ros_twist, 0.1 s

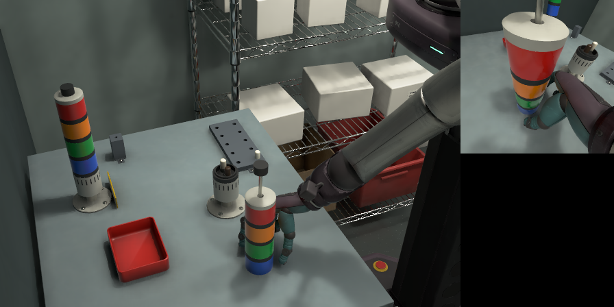R 484 96 30, 38 27 -89, 57 -82 -1, 73, tips 15 3 124, 24 91 125, 6 90 125, -10 41 64, -22 39 59. Base. Camera 803 772 833, -28 -75 -60, -93 36 -2

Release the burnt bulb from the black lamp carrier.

twist: {linear: {x: -0.101, y: -0.073, z: 0.054}, angular: {x: 0.02, y: -0.05, z: 0.00}}
gripper: {position: 0.073}
thumb: {thumb_x: 0.000, thumb_y: 0.000, thumb_z: 0.000}
index: {index_x: 0.000, index_y: 0.000, index_z: 0.000}
middle: {middle_x: 0.000, middle_y: 0.000, middle_z: 0.000}
ring: {ring_x: 0.000, ring_y: 0.000, ring_z: 0.000}
little: {little_x: 0.000, little_y: 0.000, little_z: 0.000}
cmd_vel: {linear: {x: 0.000, y: 0.000}, angular: {z: 0.00}}
